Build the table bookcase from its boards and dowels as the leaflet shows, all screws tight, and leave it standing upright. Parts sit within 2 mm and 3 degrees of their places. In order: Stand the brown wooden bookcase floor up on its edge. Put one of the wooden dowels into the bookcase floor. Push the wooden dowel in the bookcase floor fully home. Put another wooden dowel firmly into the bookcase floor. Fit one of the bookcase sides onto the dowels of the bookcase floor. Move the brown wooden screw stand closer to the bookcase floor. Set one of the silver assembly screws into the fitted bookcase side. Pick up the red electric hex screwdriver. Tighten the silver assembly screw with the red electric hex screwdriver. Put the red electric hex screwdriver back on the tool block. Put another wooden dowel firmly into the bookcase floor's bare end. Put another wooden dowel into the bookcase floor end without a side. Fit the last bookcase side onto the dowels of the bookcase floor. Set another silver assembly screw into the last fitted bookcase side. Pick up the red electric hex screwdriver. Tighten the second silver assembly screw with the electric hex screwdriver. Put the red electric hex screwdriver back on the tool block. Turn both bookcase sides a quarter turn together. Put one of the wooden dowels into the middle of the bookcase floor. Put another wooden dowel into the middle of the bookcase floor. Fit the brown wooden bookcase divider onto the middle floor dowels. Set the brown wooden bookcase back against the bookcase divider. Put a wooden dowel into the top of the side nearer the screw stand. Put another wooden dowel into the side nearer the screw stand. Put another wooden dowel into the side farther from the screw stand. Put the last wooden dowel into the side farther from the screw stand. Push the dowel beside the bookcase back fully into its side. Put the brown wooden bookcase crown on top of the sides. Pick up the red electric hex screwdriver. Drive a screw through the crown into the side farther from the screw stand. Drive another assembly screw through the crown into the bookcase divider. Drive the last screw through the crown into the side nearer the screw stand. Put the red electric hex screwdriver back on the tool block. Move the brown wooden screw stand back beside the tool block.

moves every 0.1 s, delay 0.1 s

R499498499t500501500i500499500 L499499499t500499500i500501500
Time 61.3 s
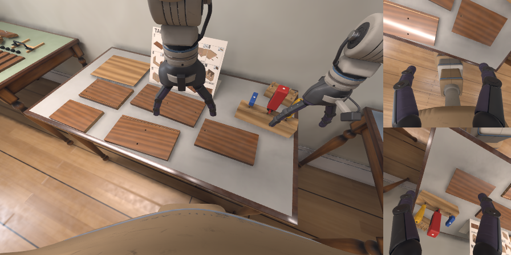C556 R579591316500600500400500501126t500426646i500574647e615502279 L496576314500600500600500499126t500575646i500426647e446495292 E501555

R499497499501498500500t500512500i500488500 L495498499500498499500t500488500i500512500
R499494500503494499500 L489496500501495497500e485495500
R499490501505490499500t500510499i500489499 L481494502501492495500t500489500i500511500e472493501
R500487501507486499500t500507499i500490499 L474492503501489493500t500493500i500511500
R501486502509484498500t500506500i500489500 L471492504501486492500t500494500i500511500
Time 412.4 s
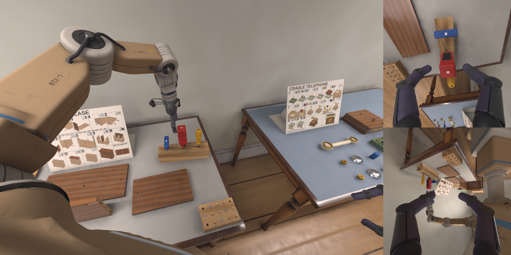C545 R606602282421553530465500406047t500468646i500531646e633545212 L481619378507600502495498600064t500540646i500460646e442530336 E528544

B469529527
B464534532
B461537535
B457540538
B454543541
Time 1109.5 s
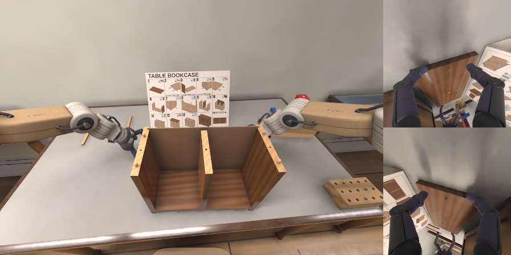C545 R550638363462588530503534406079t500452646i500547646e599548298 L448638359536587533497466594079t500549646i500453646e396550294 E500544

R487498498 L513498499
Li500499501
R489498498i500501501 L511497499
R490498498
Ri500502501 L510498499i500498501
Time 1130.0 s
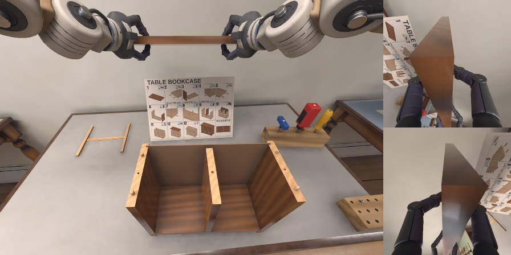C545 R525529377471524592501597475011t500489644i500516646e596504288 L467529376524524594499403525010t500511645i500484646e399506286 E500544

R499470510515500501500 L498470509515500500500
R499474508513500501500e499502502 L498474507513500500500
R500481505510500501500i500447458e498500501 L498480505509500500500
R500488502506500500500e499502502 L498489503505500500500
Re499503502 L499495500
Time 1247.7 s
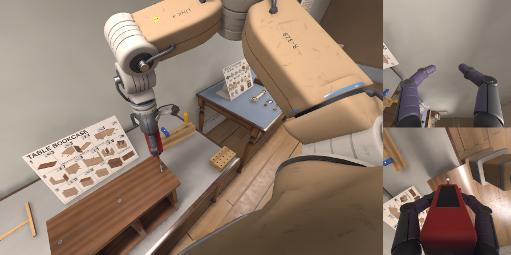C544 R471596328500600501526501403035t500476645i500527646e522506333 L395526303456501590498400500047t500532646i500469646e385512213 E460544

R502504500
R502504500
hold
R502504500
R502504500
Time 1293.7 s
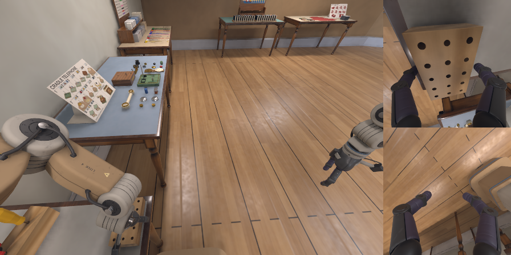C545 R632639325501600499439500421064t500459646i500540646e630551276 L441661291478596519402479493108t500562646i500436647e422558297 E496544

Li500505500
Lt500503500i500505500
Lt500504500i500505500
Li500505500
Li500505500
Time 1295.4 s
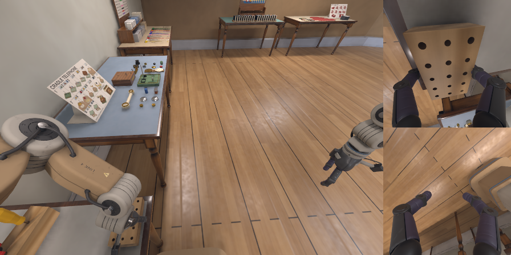C545 R632639325501600499439500421064t500459646i500540646e630551276 L441661291479596519402480493085t500550645i500449647e422558297 E496544

L500496499
L499495499
L499493499i500568472
L499493499
L499493498
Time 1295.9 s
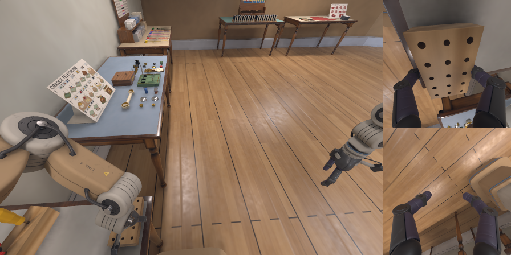C545 R632639325501600499439500421064t500459646i500540646e630551275 L441659291478596519402479493084t500550645i500449647e423556297 E496544

L499494498
L500494499
hold
hold
hold
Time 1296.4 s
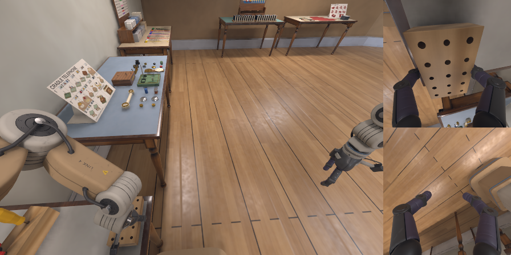C545 R632639325501600499439500421064t500459646i500540646e630551275 L441658290478596519402479493084t500550645i500449647e423555297 E496544

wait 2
L499493499
L499487499
L498482499
L496478501
L488475504501502500500
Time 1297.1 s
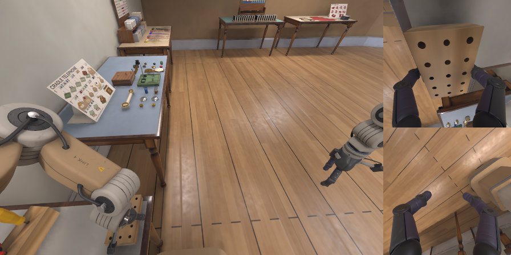C545 R632639325501600499439500421064t500459646i500540646e630551275 L440651291478596519402479493084t500550645i500449647e421550298 E496544

L481473507501504501500
L475470510501505501500
L472467511501506501500
L470466512501507501500e463466487
L468464512502507502500e460466482
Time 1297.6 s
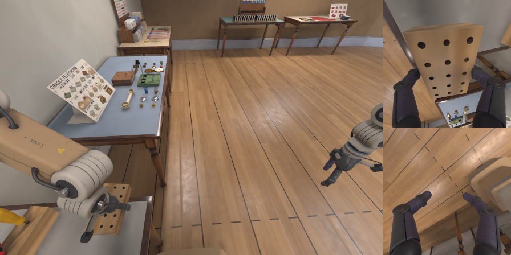C545 R632639325501600499439500421064t500459646i500540646e631551275 L428636297479595523403478503084t500550645i500449647e405535294 E496544

L466466510502507501500e457470475
L464469508501507501500e453475468
L461473505501508501500e451482461
L458475503502508502500e450489454
L456476502502508502500e453495448
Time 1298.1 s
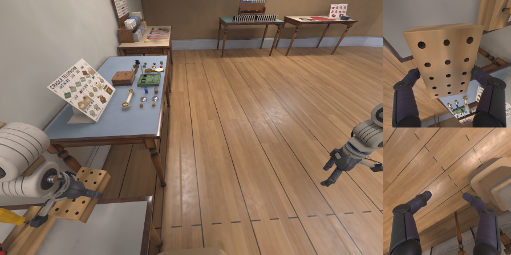C545 R632639325501600499439500421064t500459646i500540646e631551275 L408621301481594529404476516084t500550645i500449647e379523275 E496544

L455477502502508501500e456502441
L455476502502508501500e462508439
L456477501502508502500e471514443
L457479500502508502500e478522447
L456481499502508501500e485527452
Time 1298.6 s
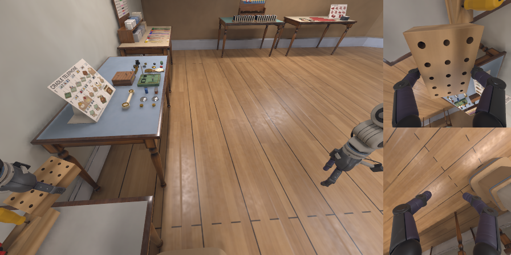C545 R633638325501600499439500421064t500459646i500540646e631551276 L385609303485593534408474530084t500550645i500449647e360529243 E496544

L453486497501506501500e490527459
L452492495500503501500
L453497493500502501500
L452497493
L452497493500502501500
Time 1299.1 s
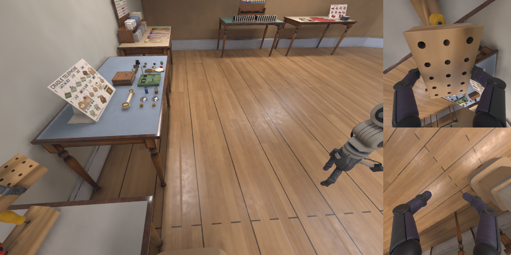C545 R633638325501600499439500421064t500459646i500540646e631551276 L360606301488593536410474536084t500550645i500449647e358543225 E496544

L452497493
L453498493500502501500
L453498493
L453502492499500501500
L456507490499499501500
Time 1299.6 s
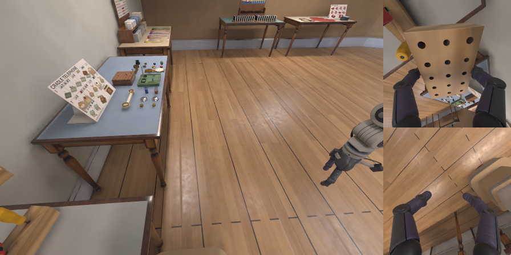C545 R633638325501600499439500421064t500459646i500540646e631551276 L334608297490593535411476539084t500550645i500449647e358544223 E496544

L460514488498496500500
L463520485497494499500
L465523485497493499500
L465525484497493499500
L470527484497493499500
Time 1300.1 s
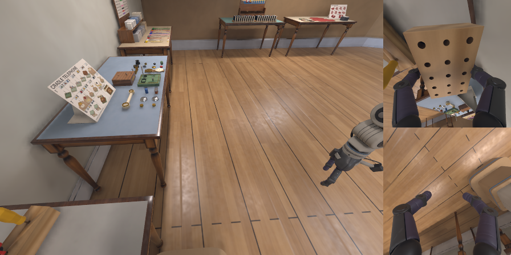C545 R633638325501600499439500421064t500459646i500540646e631551276 L314620289491595530407481532084t500550645i500449647e358541231 E496544

L476532484497493500500e502509527
L486537485497493500500
L493543484497493499500
L497541486498494499500
L499537488499495499500
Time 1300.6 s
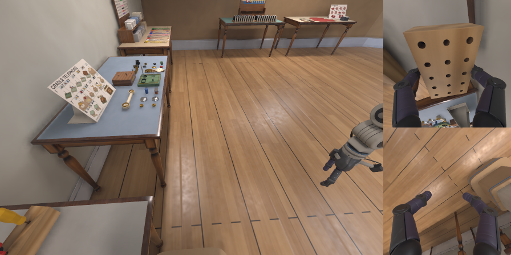C545 R633639325501600499439500421064t500459646i500540646e631551276 L306641281490597524403485521084t500550645i500449647e360549241 E496544

L501533492499497500500
L502529496
L503525499500499500500
L503520499
L503514499
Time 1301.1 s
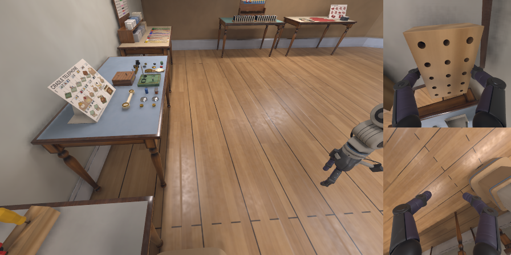C545 R633639325501600499439500421064t500459646i500540646e631551276 L305656279491597523403486518084t500550645i500449647e364562245 E496544

L502509499e506515504
L502504499e504509504
Le501503501
hold
hold
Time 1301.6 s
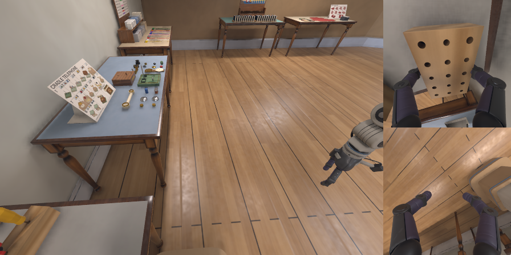C545 R633638325501600499439500421064t500459646i500540646e631551276 L306659279490597523403486518084t500550645i500449647e365566246 E496544

hold
hold
hold
L502496499
L503496499
hold
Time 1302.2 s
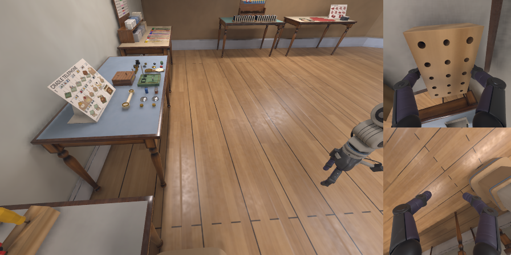C545 R633638325501600499439500421064t500459646i500540646e631551276 L306659279490597523403486518084t500550645i500449647e365564246 E496544

hold
hold
L501497499
L501499499
L501501499
L501501499
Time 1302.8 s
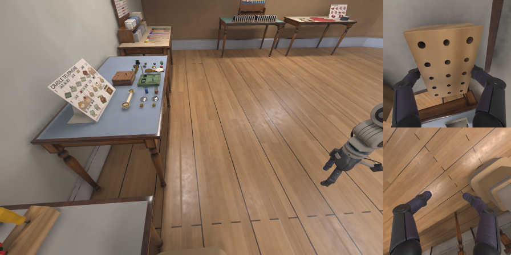C545 R633638325501600499439500421064t500459646i500540646e631551276 L306660279490597523403486518084t500550645i500449647e365566246 E496544

L501501499
L500501499499501500500
L500501500
L501500499
L502497499e498496501
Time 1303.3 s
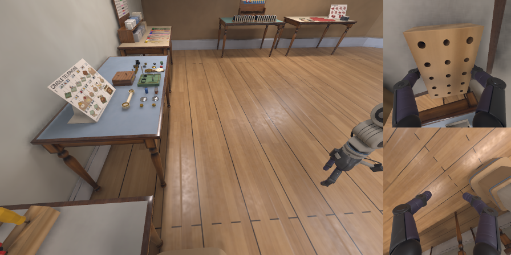C545 R633638325501600499439500421064t500459646i500540646e631551276 L306661279491597522403486519084t500550645i500449647e368573248 E496544

hold
hold
Lt500457492i500566472
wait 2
L501498499t500473498i500545490
Lt500495500i500508500
Lt500502500i500498500
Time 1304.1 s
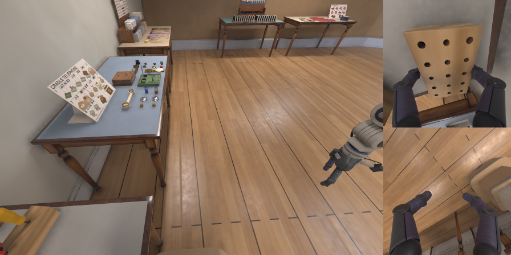C545 R633638325501600499439500421064t500459646i500540646e631551276 L306661279491597522403486519086t500551646i500448647e368571248 E496544

Lt500504500i500497500
Lt500510500i500493500
Lt500516500i500486500
Lt500511500i500489500
Lt500504500i500496499
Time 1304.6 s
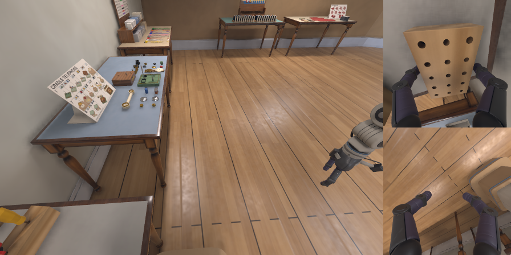C545 R633638325501600499439500421064t500459646i500540646e631551276 L306661279491597522403486519114t500566646i500435647e368571248 E496544

hold
hold
Lt500499500
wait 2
L499494499e501497503
L500489499e499493507
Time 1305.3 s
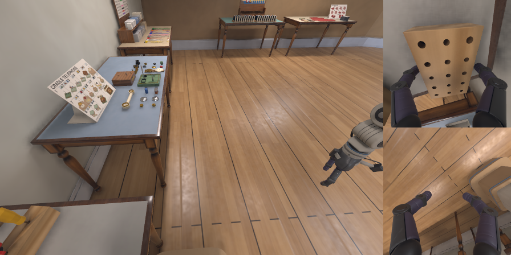C545 R633638325501600499439500421064t500459646i500540646e631551276 L306661279491597522403486519112t500564646i500436646e368571248 E496544

L501483498
L503479499e487471495
L503473499500500500500e484465487
L503468498
L502464498
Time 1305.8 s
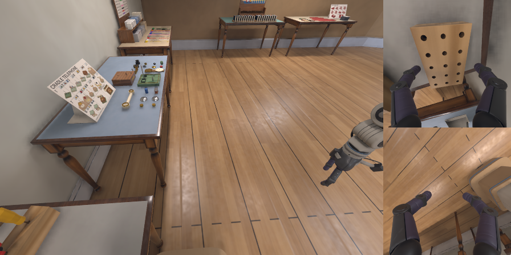C545 R633638325501600499439500421064t500459646i500540646e631551276 L306651279490597523403485518112t500564646i500436646e361556243 E496544

L502465499
L502470499
L502479499
L502488499
hold
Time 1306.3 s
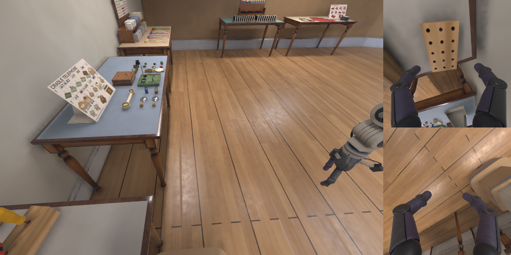C545 R633638325501600499439500421064t500459646i500540646e631551276 L306636279490597523403486518112t500564646i500436646e359548239 E496544

hold
hold
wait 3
E506501
E524502
E553505
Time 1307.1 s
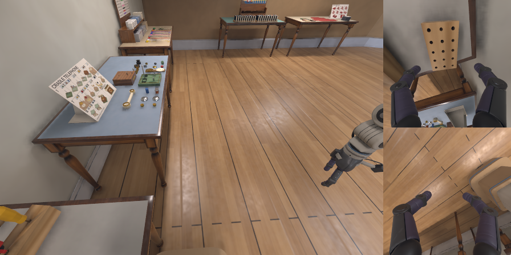C545 R635638321501600499437500423064t500459646i500540646e632551273 L307636284491597523403486521112t500564646i500436646e359548243 E498544

E585508
E615511
E637513
E652515
E659515
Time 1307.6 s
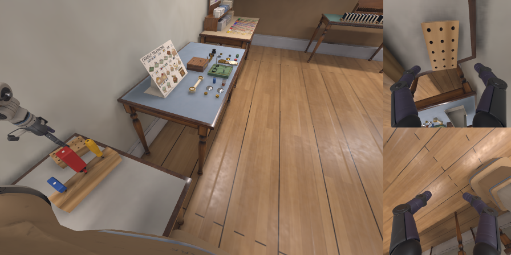C548 R663637231500600499404500471064t500459646i500540646e634550192 L371635384505597524432486572112t500564646i500436646e391547320 E532547

E657515
E643514
E621512
E592509
L499498499 E559505
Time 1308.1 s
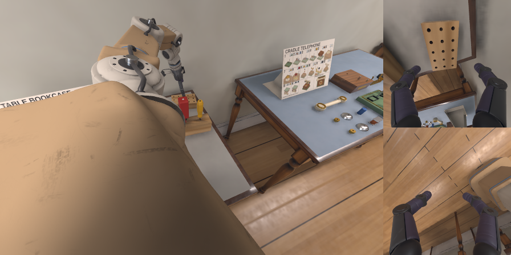C552 R621636122499600499410500543064t500459646i500540646e573548113 L508634432520597514498486599112t500564646i500436646e480546372 E574551

hold
hold
hold
hold
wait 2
L502492493499502498500
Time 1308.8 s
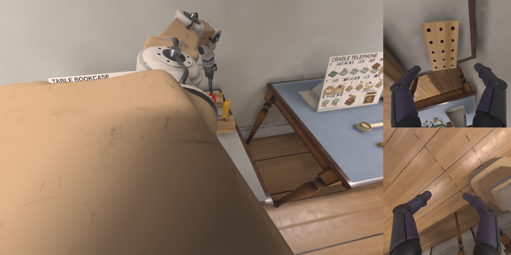C552 R609636110499600499415500553064t500459646i500540646e560548106 L529634430521597512508486599112t500564646i500436646e495545373 E580552

L506484486498505496500
L509476477496507494500
L513470471495509493500
L515466467495512492500
L517462464495514491500
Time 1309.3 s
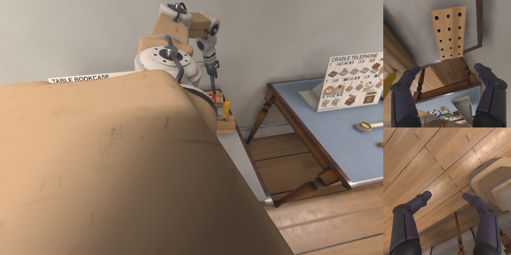C552 R609636110499600499415500553064t500459646i500540646e560548106 L534623420531595504518490598112t500564646i500436646e483539373 E580552

L518461462495514491500
L518462462496514491500
L519463461496515491500
L519464460497516491500
L520465459498516491500
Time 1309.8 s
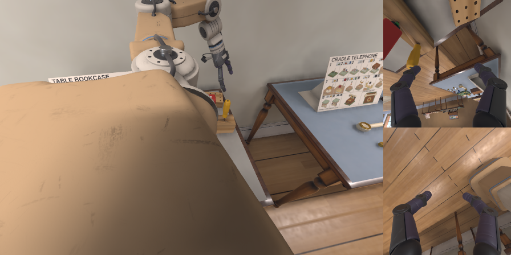C552 R609636110499600499415500553064t500459646i500540646e560548107 L545603400545589489542490590112t500564646i500436646e473537372 E580552

L521466458499516490500
L521468458500517491500
L521469457501517491500
L522470456502517491500
L522470455503518491500
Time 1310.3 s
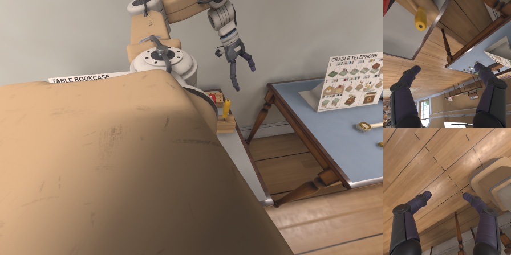C552 R609636110499600499415500553064t500459646i500540646e560548107 L557586378553581476564480574112t500564646i500436646e472536371 E580552

L522471456504518491500
L522472456505517491500
L522472456506516492500
L521472457508516492500
L522472457509516492500
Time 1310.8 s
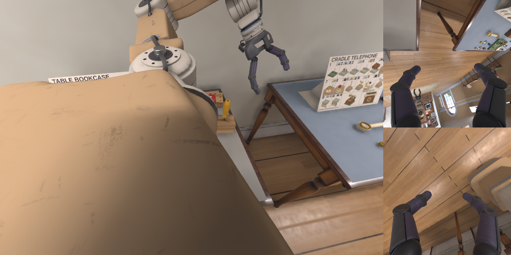C552 R609636110499600499415500553064t500459646i500540646e560548107 L569571354556576467579463548112t500564646i500436646e481535373 E580552

L521472457509515492500
L520472459510513492500
L517475463510511493500
L513480472507509494500e527489496
L509486480505506496500e516489498
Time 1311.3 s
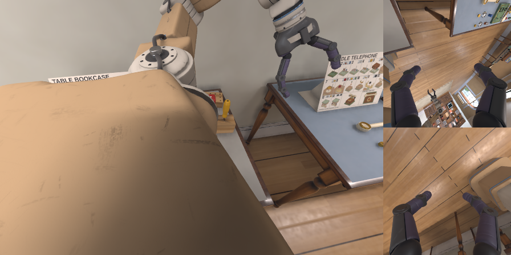C552 R609636110499600499415500553064t500459646i500540646e560548107 L580558333558575467582446520112t500564646i500436646e497531373 E580552

L504492490503503498500
L500497497
hold
hold
hold
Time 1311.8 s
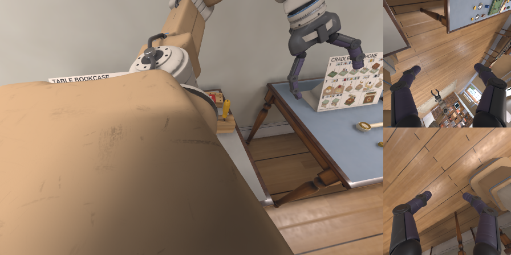C552 R609636110499600499415500553064t500459646i500540646e560548107 L582556330558575468581443515112t500564646i500436646e499529373 E580552

hold
L498499501
hold
hold
L499499501
hold
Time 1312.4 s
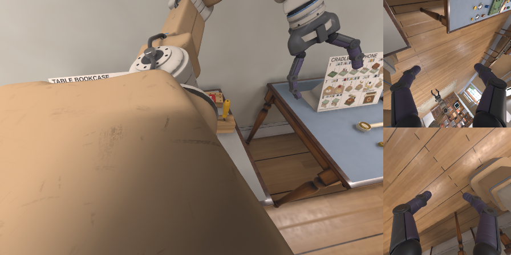C552 R609636110499600499415500553064t500459646i500540646e560548107 L582556330558574468581443515112t500564646i500436646e499529373 E580552

hold
B499500502
B497498508
B495496517
B492494526
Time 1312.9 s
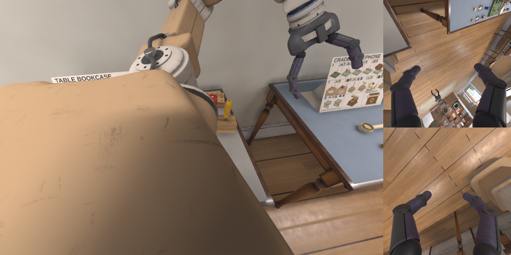C552 R608636110499600499415500553064t500459646i500540646e559548106 L582556330558574468581443515112t500564646i500436646e499529373 E580552

B489492535
B487490543
B484488552
B482487559
B480485564
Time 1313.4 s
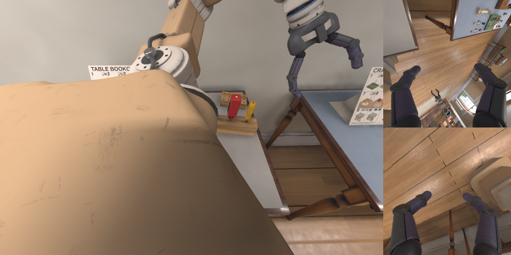C552 R608636110499600499415500553064t500459646i500540646e560548107 L582556330558574468581443515112t500564646i500436646e499529373 E580552

B479483571
B477482576
B476481579
B476481580
L499499499 B475481583
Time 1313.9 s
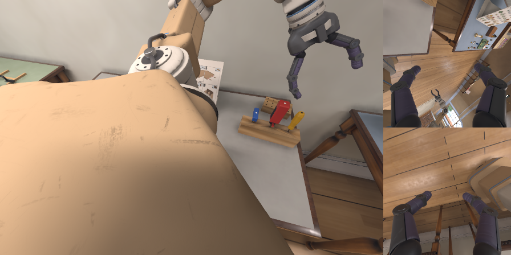C552 R609636110499600499415500553064t500459646i500540646e560548107 L582556330559574468581443515112t500564646i500436646e499529373 E580552

B475480584
B475480583
B476481580
B476482578
B478483572
